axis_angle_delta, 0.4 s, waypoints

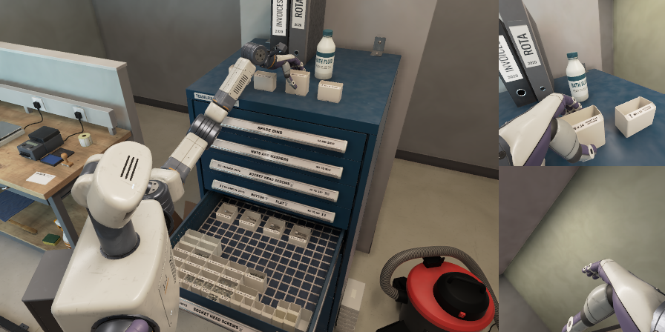R 244 -395 1001, 71 71 -6, 70 -67 25, 96, tips 15 -12 123, 21 106 124, 4 106 125, -13 107 122, -28 104 102. L 564 752 721, 55 -9 -83, -53 -81 -26, 61, tips 15 -8 125, 21 -85 125, 4 -85 125, -12 -86 122, -26 -84 110. Base. Camera 294 -518 1277, 5 80 -60, 100 -7 -2

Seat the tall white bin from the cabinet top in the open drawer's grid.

right position: 0.0 0.0 0.0
left position: 0.0 0.0 0.0; gripper: 4.9; thumb: 0.0 -0.6 0.0; index: 0.0 0.7 0.0; middle: 0.0 0.7 0.0; ring: 0.0 0.7 0.0; little: -0.1 -0.1 -0.1
base: 0.0 0.0 0.0
